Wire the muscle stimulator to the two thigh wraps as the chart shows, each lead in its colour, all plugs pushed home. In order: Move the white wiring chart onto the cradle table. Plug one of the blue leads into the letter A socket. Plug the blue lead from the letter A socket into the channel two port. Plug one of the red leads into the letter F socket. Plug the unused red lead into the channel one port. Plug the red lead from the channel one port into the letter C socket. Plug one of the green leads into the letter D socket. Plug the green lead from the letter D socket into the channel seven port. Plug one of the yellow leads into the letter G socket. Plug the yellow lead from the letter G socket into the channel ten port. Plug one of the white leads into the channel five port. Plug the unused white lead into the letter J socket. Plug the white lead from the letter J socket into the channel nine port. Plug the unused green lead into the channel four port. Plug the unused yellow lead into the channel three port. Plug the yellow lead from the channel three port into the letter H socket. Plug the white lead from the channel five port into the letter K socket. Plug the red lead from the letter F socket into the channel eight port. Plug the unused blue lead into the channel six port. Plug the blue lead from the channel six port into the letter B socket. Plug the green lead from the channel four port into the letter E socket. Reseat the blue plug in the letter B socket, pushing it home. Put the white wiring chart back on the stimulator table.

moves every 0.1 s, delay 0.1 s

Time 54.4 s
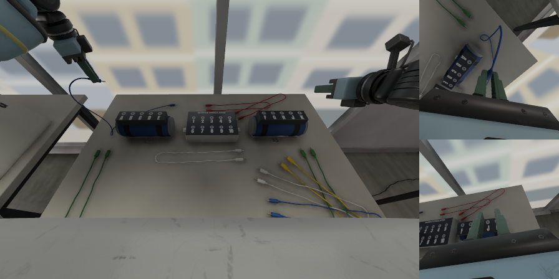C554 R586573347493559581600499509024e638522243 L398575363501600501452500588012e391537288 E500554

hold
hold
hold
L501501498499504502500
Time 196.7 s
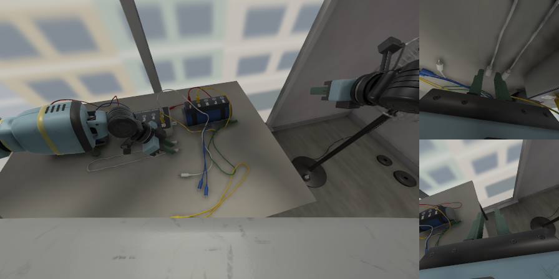C554 R585574346493559580600500509024e640536246 L462628325546587514471500596025e376555276 E500554

L503510501
hold
L501504500500500500475
hold
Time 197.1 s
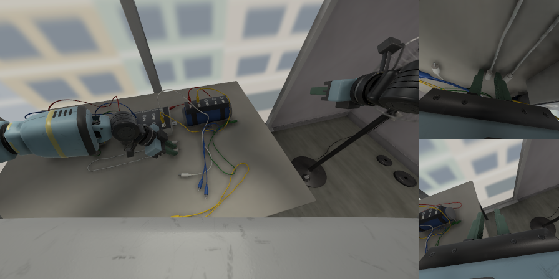C554 R585574347493559580600500509024e640536246 L462631325548586514471500596024e376557276 E500554

hold
hold
hold
hold
L499494500500500503500
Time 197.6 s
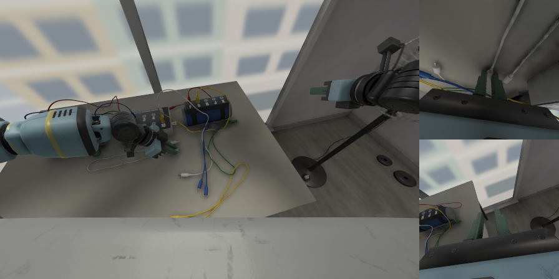C554 R584574347493559580600500509024e640536246 L462631325549586514472500596012e376558276 E500554

L497483499499500506500
L494466498496500512500
L492454497494501519500
L493446499495505522500e519458518
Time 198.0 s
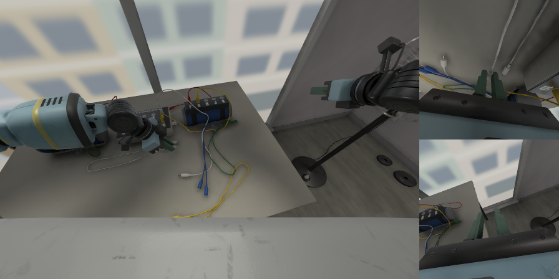C554 R585574346493559580600500509024e640536246 L461621324537592511472500596012e377552277 E500554

L496444502495510521500e526458520
L501447506496517521500e533461521
L507453510498523520500
L512458516500526520500
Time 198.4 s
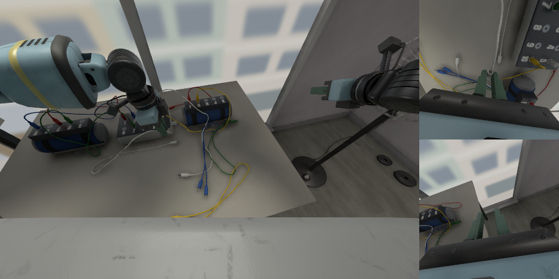C554 R584574347493559580600500509024e640536246 L460598326508600502491499600012e387536286 E500554

L514466519501527520500
L517471523504528519500
L520477526506528519500e549478511
L522483528508529518500
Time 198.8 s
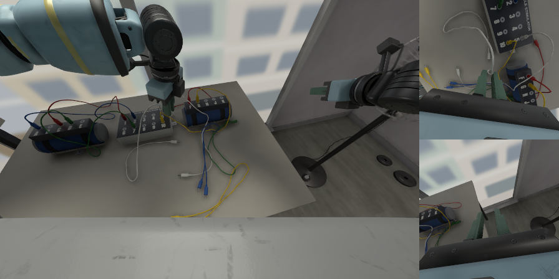C554 R584575347493559580600500509024e640536246 L467584335480598507533500594012e407525294 E500554

L524488530510529517500
L526492533513529515500
L528494534514530514500
L530496535515530513500
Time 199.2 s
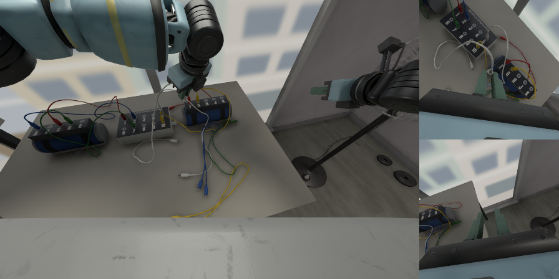C554 R584574346493559580600500509024e640536246 L477578349465587535570499571012e426519297 E500554

L531498535517530511500e519498500
L533501535518530508500e513500500
L534503535518529506500e510506502
L533512533518528504500e507512504
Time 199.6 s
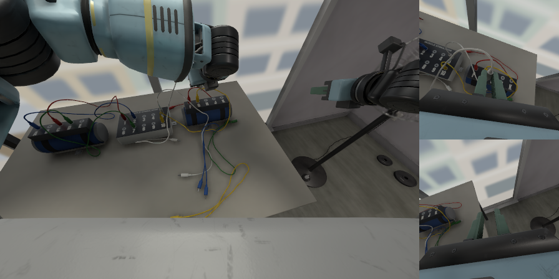C554 R584574346493559580600500509024e640536246 L491577364476569568594500533012e436519297 E500554

L531521529517526502500
L521531518512520500500
L510536508507512499500
L504530503503506499500
